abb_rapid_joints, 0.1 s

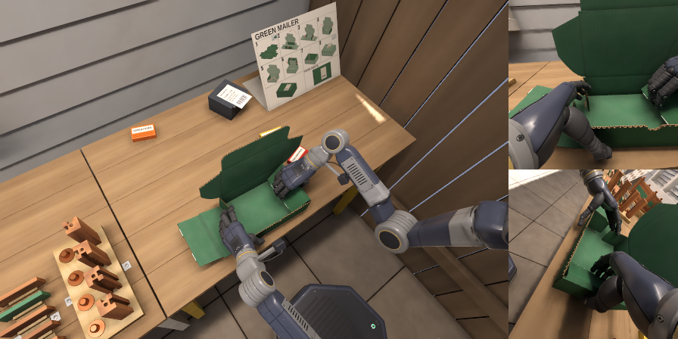R joints -14 32 19 75 26 -95 -73, 517 -83 45, 0 0 -100, 27 96 0, 51, tips 14 15 124, 21 82 126, 4 80 125, -13 79 122, -28 80 109. L joints 32 2 -30 94 37 -44 0, 529 105 46, 25 -57 -78, -97 -12 -23, 96, tips 15 20 118, 25 -118 117, 2 -118 119, -12 -110 120, -28 -108 100. Torso joints 622. Base. Camera 330 335 896, 33 -39 -86, -67 -74 7
T_ROB_R: MoveAbsJ [-14.5,31.7,19.4,74.9,25.9,-95.3,-72.6], vmax, fine, tool0;
T_ROB_R: g_MoveTo 51.1;
T_ROB_R: Set_thumb [14.1,15.2,124.1];
T_ROB_R: Set_index [20.9,82.4,125.6];
T_ROB_R: Set_middle [4.1,80.2,125.0];
T_ROB_R: Set_ring [-12.8,78.9,121.7];
T_ROB_R: Set_little [-27.9,80.2,109.0];
T_ROB_L: MoveAbsJ [31.7,2.1,-30.3,94.1,36.8,-43.8,0.5], vmax, fine, tool0;
T_ROB_L: g_MoveTo 96.0;
T_ROB_L: Set_thumb [15.2,20.1,118.4];
T_ROB_L: Set_index [24.5,-117.9,117.1];
T_ROB_L: Set_middle [2.2,-117.8,118.9];
T_ROB_L: Set_ring [-12.5,-110.1,119.7];
T_ROB_L: Set_little [-27.7,-107.6,99.5];
Set_torso [621.7];
Set_base [0.0,0.0,0.0];

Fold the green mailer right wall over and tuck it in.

T_ROB_R: MoveAbsJ [-14.3,31.4,19.5,74.8,26.1,-95.3,-72.9], vmax, fine, tool0;
T_ROB_R: g_MoveTo 36.3;
T_ROB_R: Set_thumb [15.7,26.1,123.1];
T_ROB_R: Set_index [20.9,78.0,125.1];
T_ROB_R: Set_middle [4.1,74.1,124.5];
T_ROB_R: Set_ring [-12.8,76.1,121.7];
T_ROB_R: Set_little [-27.9,79.1,109.1];
T_ROB_L: MoveAbsJ [31.5,2.7,-30.4,93.4,36.7,-44.5,1.3], vmax, fine, tool0;
T_ROB_L: Set_thumb [15.0,20.0,118.4];
T_ROB_L: Set_index [21.2,-113.9,118.7];
T_ROB_L: Set_middle [4.0,-115.2,119.4];
T_ROB_L: Set_ring [-12.6,-110.8,119.9];
T_ROB_L: Set_little [-27.8,-107.6,99.5];
